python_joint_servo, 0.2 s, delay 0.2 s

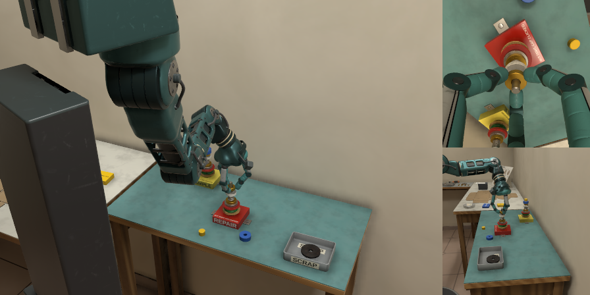R joints -36 27 68 -38 -85 -104, 495 222 126, 0 0 -100, -77 64 0, 22, tips 0 -20 152, 16 10 152, -17 10 152. Torso joints 825. Base. Camera -330 -638 949, 59 64 -50, 73 -68 -2
arm.servo_j([-0.633, 0.466, 1.189, -0.671, -1.478, -1.815])
arm.gripper.move(0.022)
arm.move_thumb(0.000, -0.020, 0.152)
arm.move_index(0.016, 0.010, 0.152)
arm.move_middle(-0.017, 0.010, 0.152)
torso.move(0.825)
base.move(0.000, 0.000, 0.000)

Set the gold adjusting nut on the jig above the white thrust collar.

arm.servo_j([-0.603, 0.755, 0.651, -0.534, -1.855, -0.896])
arm.gripper.move(0.007)
arm.move_thumb(0.000, -0.006, 0.145)
arm.move_index(-0.002, -0.001, 0.141)
arm.move_middle(0.003, -0.001, 0.141)
